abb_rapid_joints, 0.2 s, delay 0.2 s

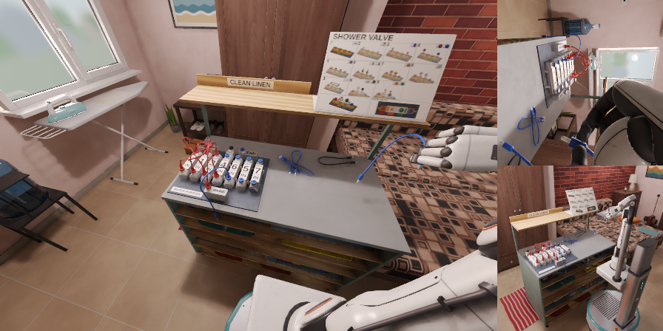R joints 54 15 84 10 132 144, 530 -255 1198, 75 20 -64, -20 98 8, 0, tips 24 52 154, 26 78 156, 9 65 88, -15 62 79, -31 59 72. Torso joints 470. Base. Head 14 43. Camera 21 174 1541, 71 17 -69, 23 -97 0
MoveAbsJ [53.8,14.6,83.6,10.3,132.1,143.9], vmax, fine, tool0;
g_MoveTo 0.0;
Set_thumb [24.3,52.0,154.1];
Set_index [26.1,78.4,156.2];
Set_middle [9.1,64.7,88.4];
Set_ring [-14.8,61.6,79.0];
Set_little [-31.4,59.3,71.9];
Set_torso [469.7];
Set_base [0.0,0.0,0.0];
Set_head [13.5,43.4];

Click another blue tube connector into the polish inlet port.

MoveAbsJ [53.3,12.9,85.8,9.5,132.8,142.7], vmax, fine, tool0;
Set_thumb [29.5,77.4,140.1];
Set_index [31.1,55.4,142.2];
Set_middle [9.1,64.7,87.8];
Set_ring [-14.2,62.2,78.2];
Set_little [-30.6,59.2,72.3];
